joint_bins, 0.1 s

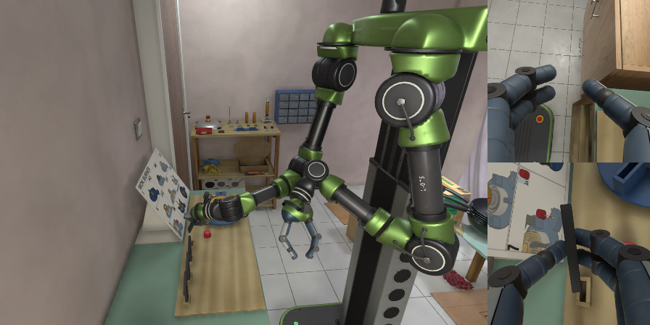R joints -26 10 75 108 51 41, 620 -156 98, 36 -62 -69, -92 -13 -36, 2, tips 0 -8 144, 12 11 146, -12 11 146. L joints -47 -25 137 124 99 15, 292 220 231, 0 67 -74, 100 0 0, 26, tips 0 22 145, 12 -21 146, -12 -21 146. Torso joints 717. Base. Camera 519 831 784, -9 -91 -40, -99 10 0

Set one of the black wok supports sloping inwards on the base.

141 114 140 113 100 141 1 128 128 128 128 128 128 128 128 128 128 128 128 128 128 128 53 128 128 128 128 128 128 128 128 128 128 128 128 128
